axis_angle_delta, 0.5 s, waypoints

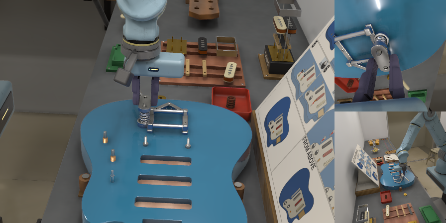R 473 29 90, -1 0 -100, -100 2 1, 21. Base. Camera 525 -871 583, 0 87 -50, 100 2 4

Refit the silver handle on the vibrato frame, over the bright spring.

position: 0.0 0.0 -0.5; gripper: 3.1
base: 0.0 0.0 0.0
